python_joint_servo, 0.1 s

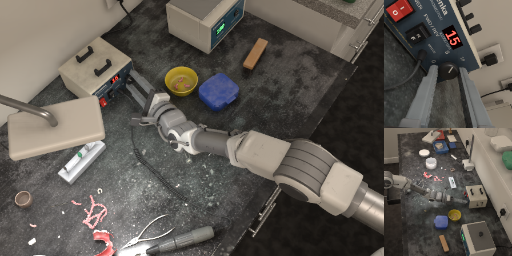R joints -51 79 -10 52 -145 34 -75, 673 577 47, 87 47 -14, 36 -41 84, 30. Torso joints 223. Camera -7 497 921, 50 -6 -86, -14 -99 -2
arm.servo_j([-0.885, 1.372, -0.170, 0.914, -2.529, 0.589, -1.312])
arm.gripper.move(0.030)
torso.move(0.223)

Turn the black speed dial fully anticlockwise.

arm.servo_j([-0.902, 1.389, -0.212, 0.912, -2.558, 0.617, -1.354])
arm.gripper.move(0.040)
